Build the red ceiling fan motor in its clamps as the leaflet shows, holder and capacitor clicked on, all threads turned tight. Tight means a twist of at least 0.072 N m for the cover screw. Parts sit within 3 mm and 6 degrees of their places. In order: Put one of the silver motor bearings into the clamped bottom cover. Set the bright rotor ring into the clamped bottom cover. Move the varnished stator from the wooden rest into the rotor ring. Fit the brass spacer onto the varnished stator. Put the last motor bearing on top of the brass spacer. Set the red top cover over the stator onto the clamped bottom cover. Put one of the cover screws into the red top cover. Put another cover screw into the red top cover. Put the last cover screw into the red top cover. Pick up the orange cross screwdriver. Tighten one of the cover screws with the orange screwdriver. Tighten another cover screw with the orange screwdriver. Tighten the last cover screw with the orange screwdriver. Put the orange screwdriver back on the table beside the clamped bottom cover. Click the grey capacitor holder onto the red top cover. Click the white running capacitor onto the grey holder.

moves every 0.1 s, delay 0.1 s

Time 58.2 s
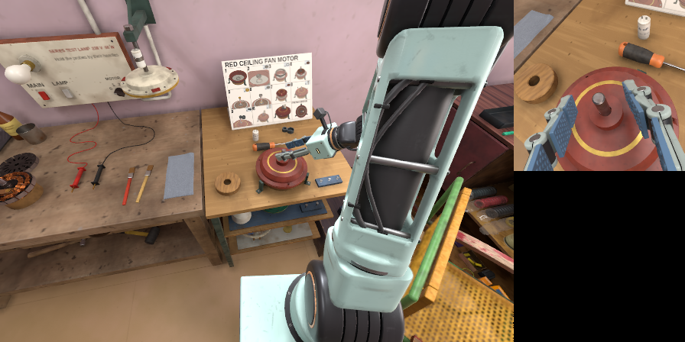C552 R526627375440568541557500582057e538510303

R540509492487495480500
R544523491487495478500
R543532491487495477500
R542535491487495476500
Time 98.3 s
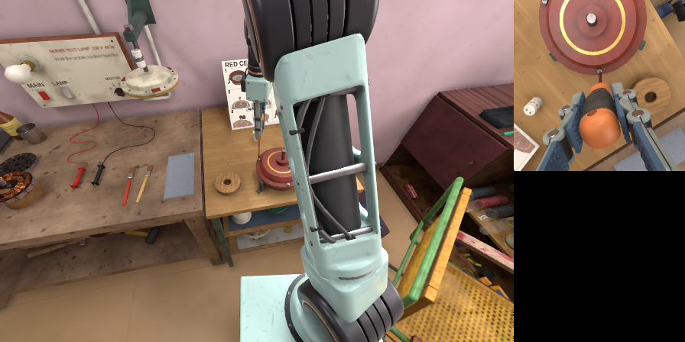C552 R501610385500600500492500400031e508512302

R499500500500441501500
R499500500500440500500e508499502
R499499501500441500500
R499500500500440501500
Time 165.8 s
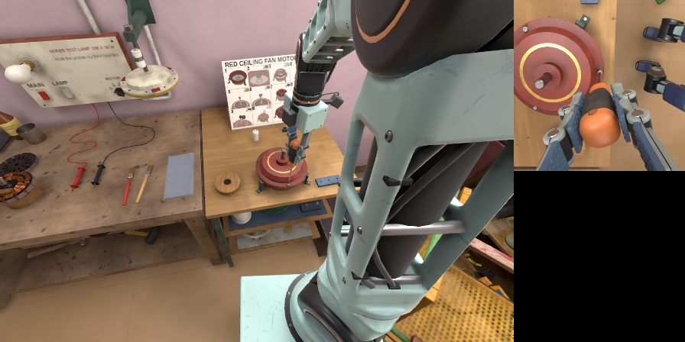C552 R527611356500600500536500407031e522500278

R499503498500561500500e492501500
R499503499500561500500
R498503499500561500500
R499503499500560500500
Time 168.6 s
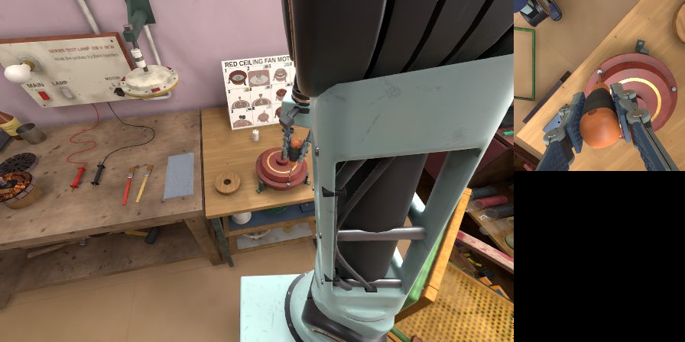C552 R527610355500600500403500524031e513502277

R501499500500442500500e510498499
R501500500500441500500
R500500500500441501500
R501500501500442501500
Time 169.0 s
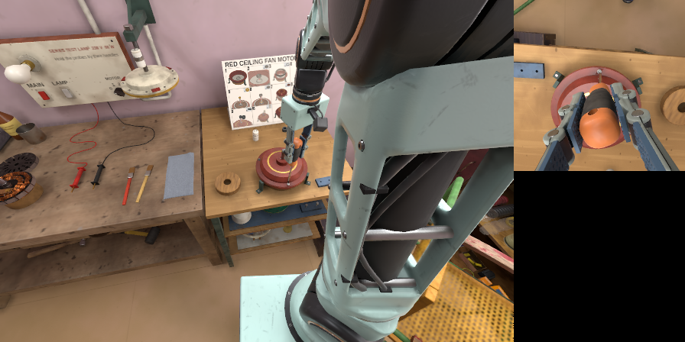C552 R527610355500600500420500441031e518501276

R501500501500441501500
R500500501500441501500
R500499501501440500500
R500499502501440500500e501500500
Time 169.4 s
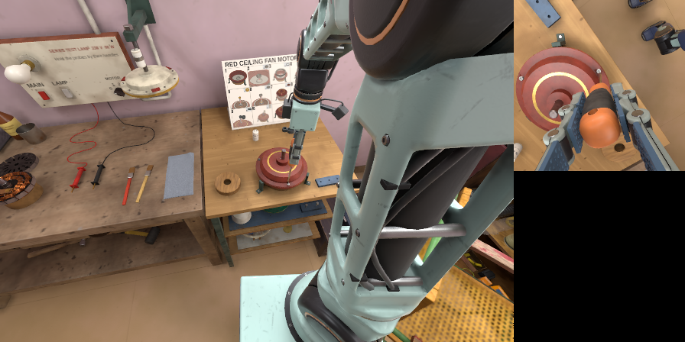C552 R527610355500600500495500400031e521500277

R500500501500441501500
R499500501499441501500
R500500501500442500500
R499500501501445501500
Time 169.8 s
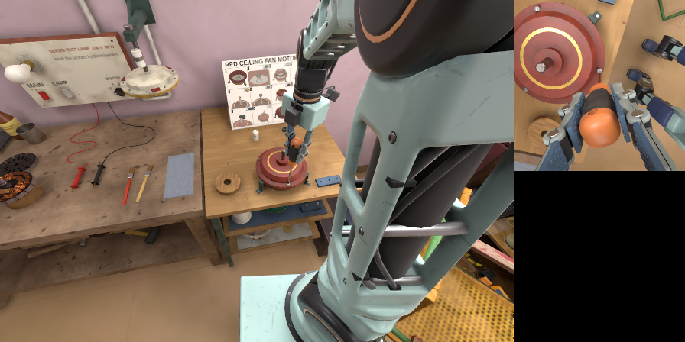C552 R527609356500600500574500433031e522500277

R499500500500465501500
R500499500500487500500
hold
hold
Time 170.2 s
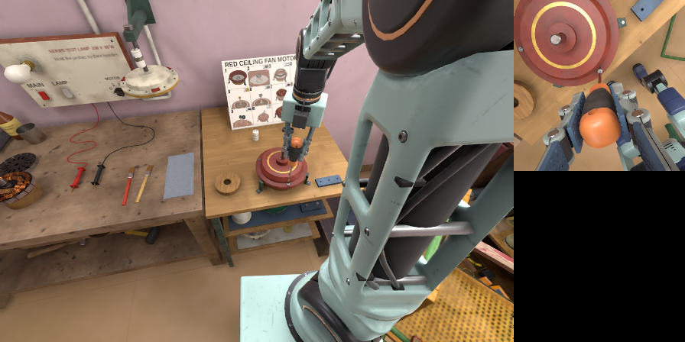C552 R527609356500600500595500469031e523500277

R500505500500500500500
R500508500500504500500
R500506500500524500500
R501505499500547500500
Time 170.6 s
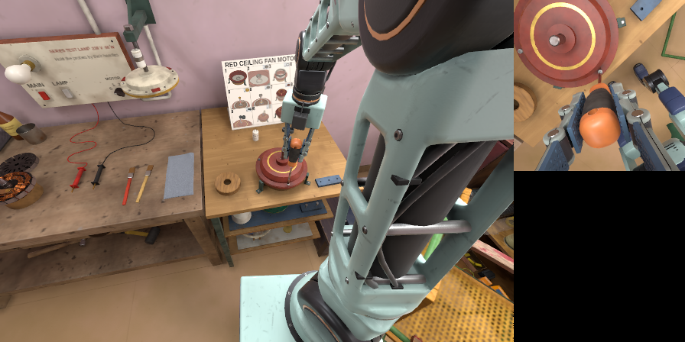C552 R527610356500600500593500463031e523500278

R501505499500557500500e493502501
R500505499500559499500
R499505498499561499500
R500505498500560500500
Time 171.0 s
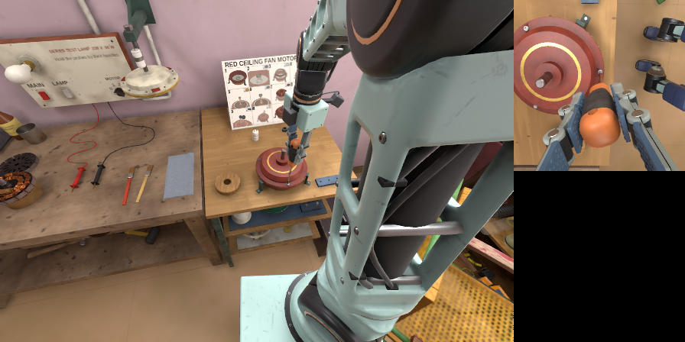C552 R527610356500600500535500407031e521500278

R500505498500560500500
R499506499500561500500e489502502
R498506499499560500500
R498506499499561499500
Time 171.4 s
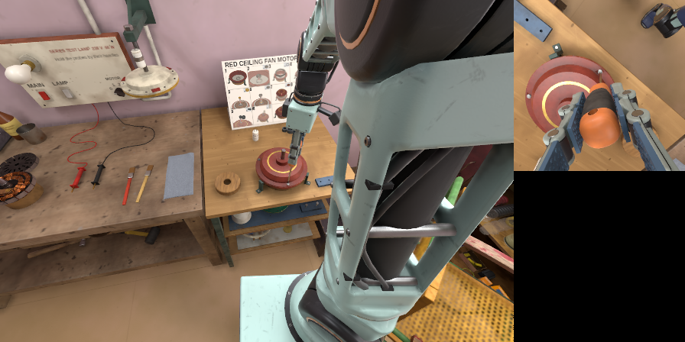C552 R527610355500600500450500413031e519501277

R498506499500561500500
R498506499500560500500e486503501
R498506499500560500500e482504502
R498506499500560500500e479505503
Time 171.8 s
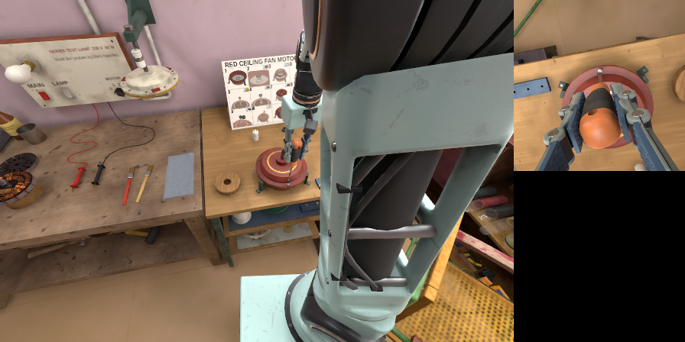C552 R527610355500600500401500484031e515501277

R498506499500560500500e476507504
R498505500500561500500e472510505
R497505500499561500500
R497505501500559500500
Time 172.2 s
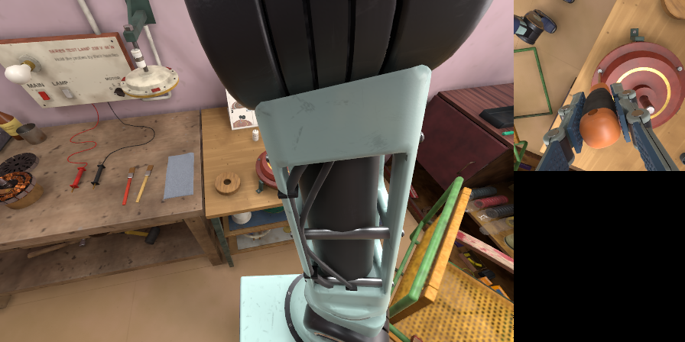C552 R527610355500600500426500567031e505504278

R498505501500559500500
R499505501500560500500e461522510
R500502501500561499500
R499501501500556498500
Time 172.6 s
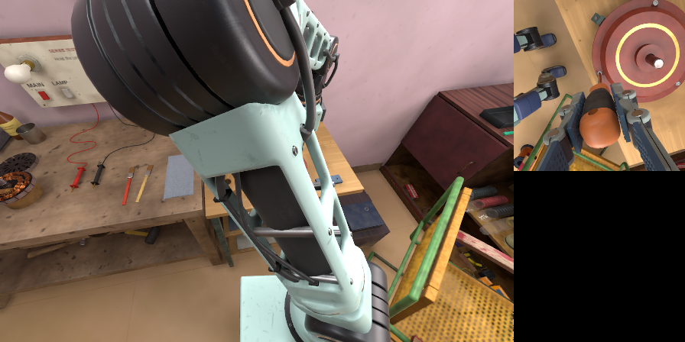C552 R526611355499600500505500600031e491511281

R499498501499534499500
R500494500499509500500
R500494499500478500500
R500497499501453500500
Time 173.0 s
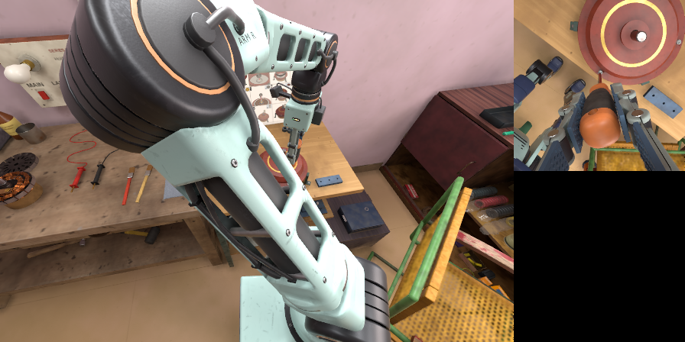C552 R526610355500600500540500592031e482517283

R500500498500442500500
R500500499500441501500
R501500499500441501500e535482494
R501500499500441501500
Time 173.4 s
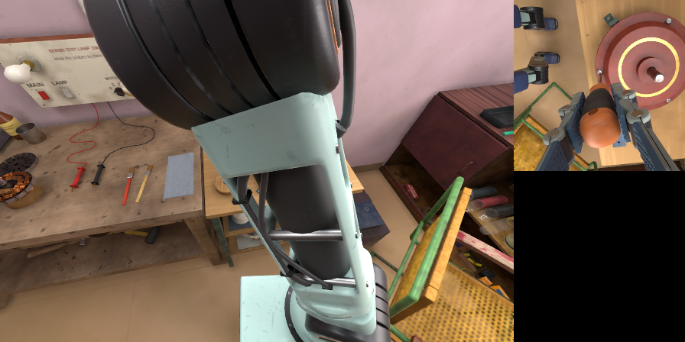C552 R526610355500600500457500590031e496508279

R500500499500441500500
R501499499500441500500
R502499499500441501500e524494497
R502500500500441501500
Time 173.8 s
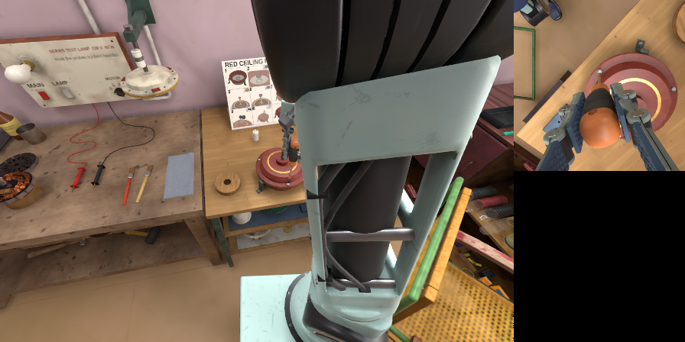C552 R526610355500600500403500524031e510502277

R501500500500441501500
R501500500500441500500
R501500501500442500500
R500500501500442500500
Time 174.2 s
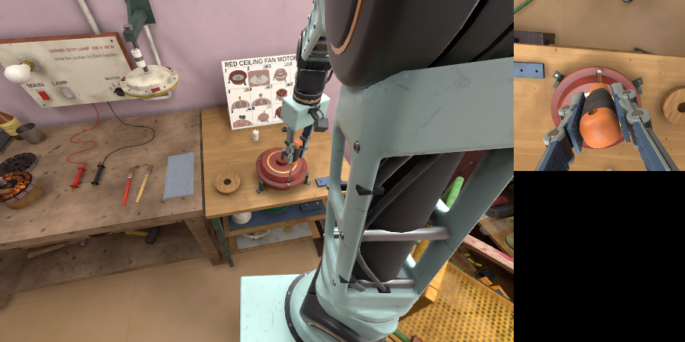C552 R527610355500600500420500440031e517501276

R500499501500441501500e504499501
R500499501500440501500
R500500501500441501500
R501500502500441500500
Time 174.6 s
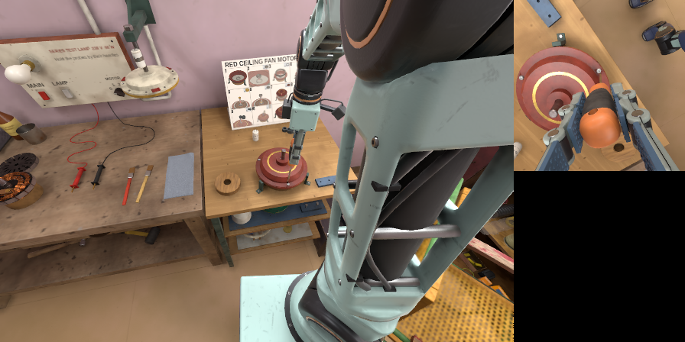C552 R527610355500600500495500400031e520500277

R500500502500440500500
R499500501500440501500
R499500501500441501500
R499500500501445501500
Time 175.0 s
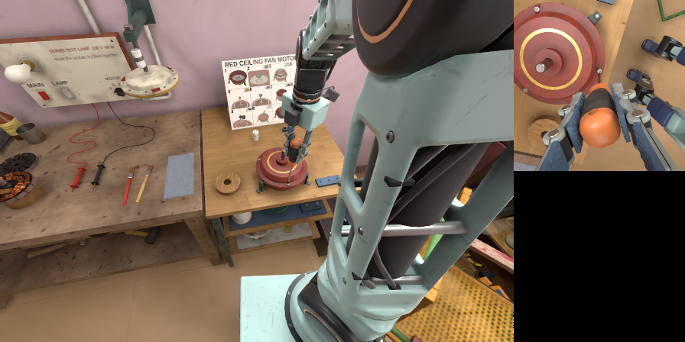C552 R527610356500600500575500433031e522500277

R499504500501466501500
R500507500500491500500
R501506500499521500500e492502504
R501505499499545499500e491502502
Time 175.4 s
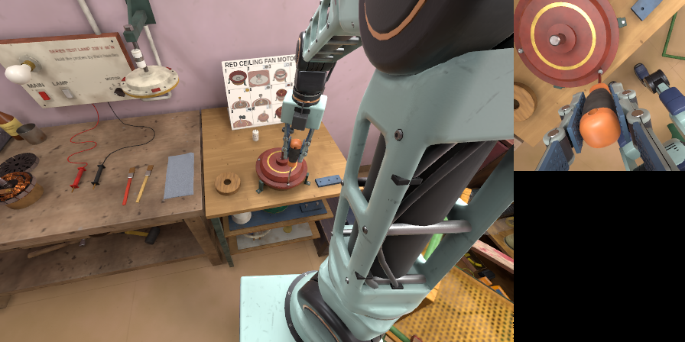C552 R527611356499600500593501464031e523500278

R500505498500556499500e493502500
R500505498500557499500
R500505498499558500500
R500505499499558500500
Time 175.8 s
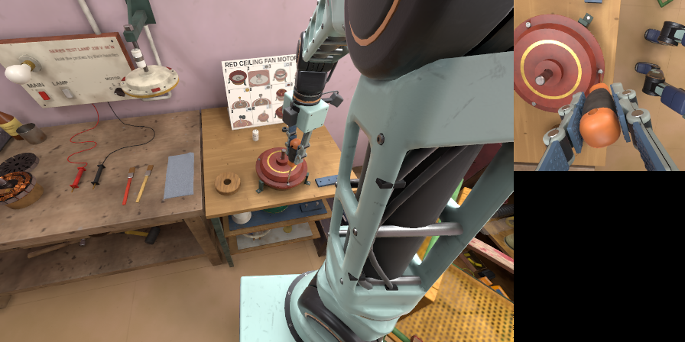C552 R527610356500600501540501408031e521500277

R500506498499558500500
R499506498500557500500e490502501
R499506498500557500500
R498506498499557500500
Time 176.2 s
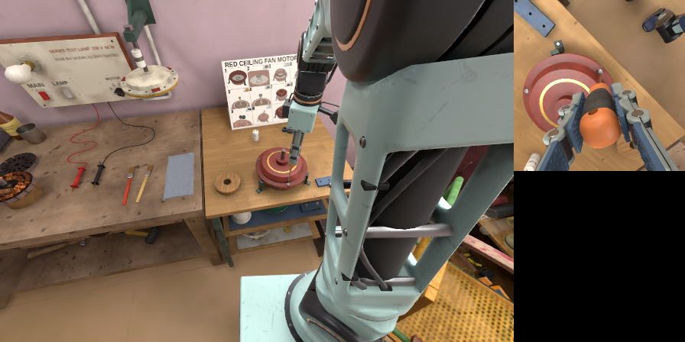C552 R527610356500600501458501409031e519501277

R498506499499558500500
R498506499499557500500e484504503
R498506499500557500500e480505503
R497506499500559500500
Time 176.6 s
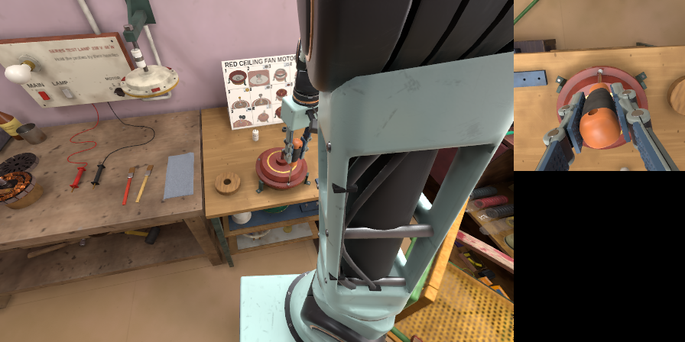C552 R527610355500600500404500471031e514501278

R497506499500558500500
R497505500500558500500e472509505
R497505500500557500500e467512506
R497505501500558500500e465516507
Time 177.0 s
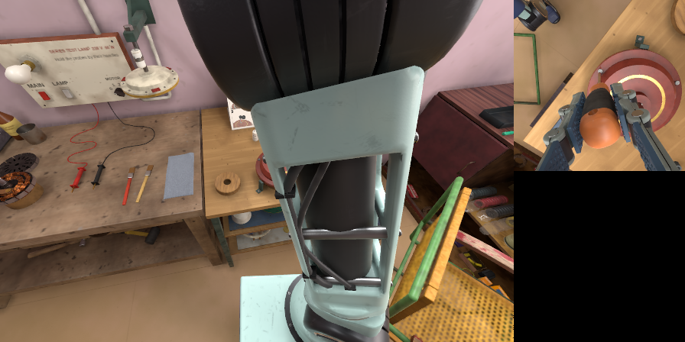C552 R527611355501600500415501552031e504504278

R498505501500557500500e465518508
R499505501500558500500e464520509
R499505501501558500500e465522509
R498505501500558499500
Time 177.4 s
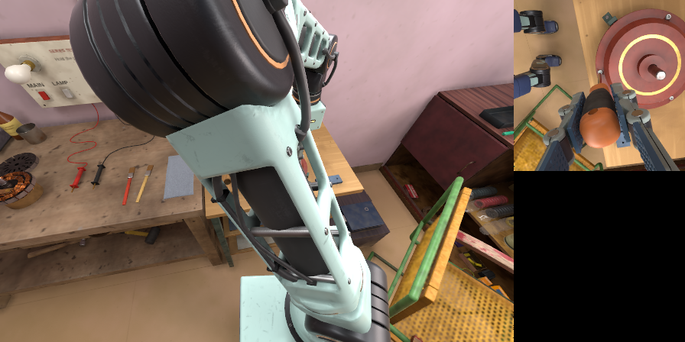C552 R526611355500600499482500598031e490511281

R499505502500558499500
R499504502500557499500
R500504501500558499500
R500504501500554499500
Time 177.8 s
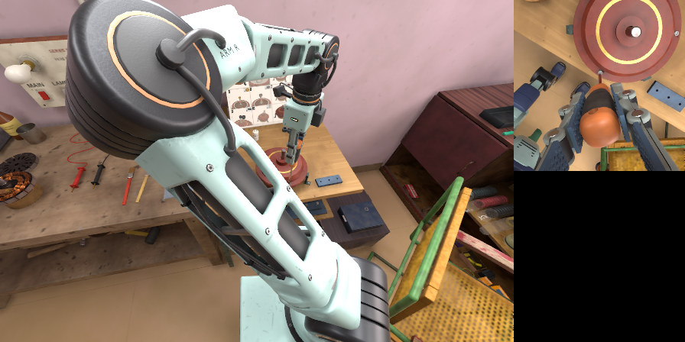C552 R526611356499600500562500579031e477521286

R499504501500534499500
R499504500
hold
hold
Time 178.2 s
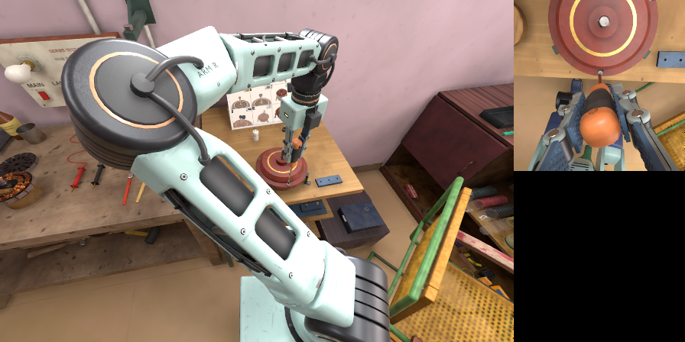C552 R526611356500600500587500548031e471528289

R500499500
R500494500500497500500
R499493500500478500500e508489495
R499496499500457500500e517480491
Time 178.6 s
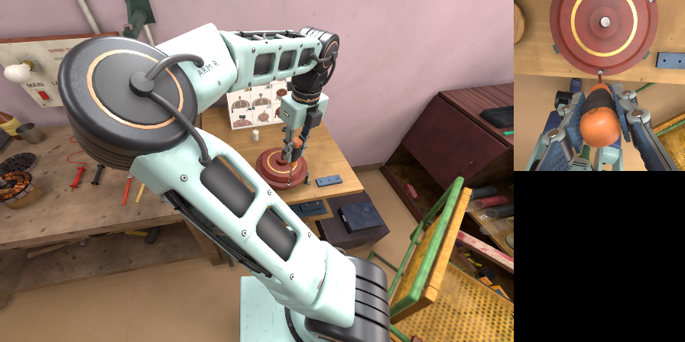C552 R527609356500600500584500554031e471528288

R500499499500447500500e524475488
R500500499500446501500
R500500499500445501500
R500500499500445500500
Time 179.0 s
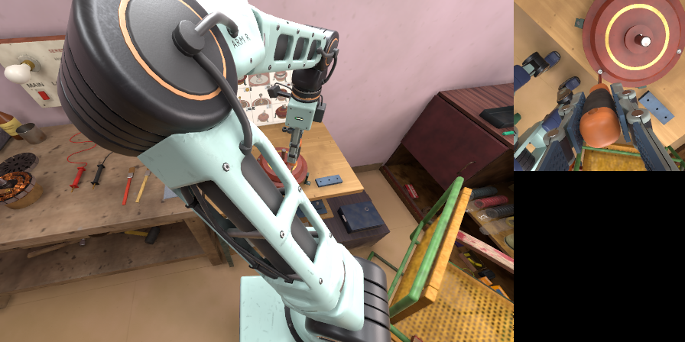C552 R526609355500600500532500595031e481518284

R500500499500445500500e531479489
R500500499500445501500
R501500499500445501500
R501499499501445501500e532485493
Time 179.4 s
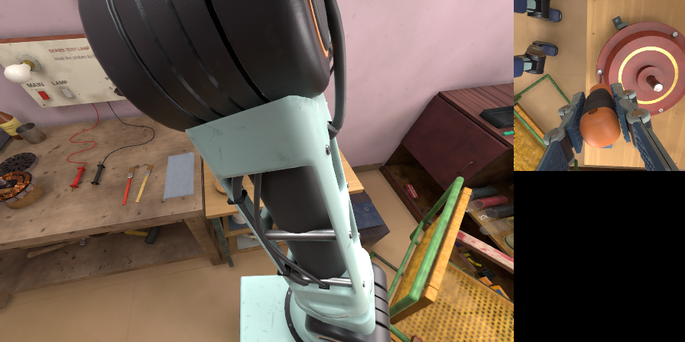C552 R526609355500600500443500582031e495508279

R501499499501446501500
R500500499500445500500
R501500500500446500500
R501500500500445500500
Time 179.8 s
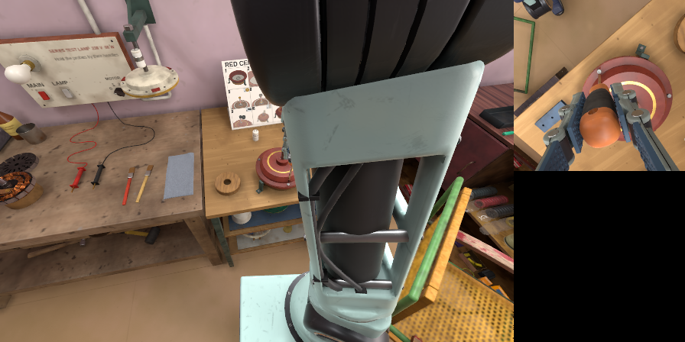C552 R526609355500600500403500525031e509503276

R501500500500445501500e515497500
R501500500500449501500
R501500501500468500500
hold
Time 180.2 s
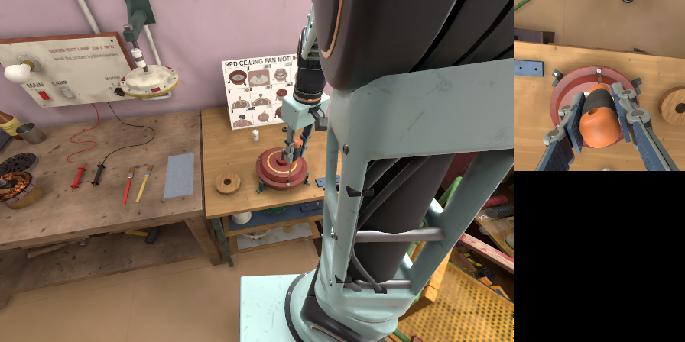C552 R527609355500600500419500442031e516501276

R499500500
R499499499500500500500
hold
R500501500
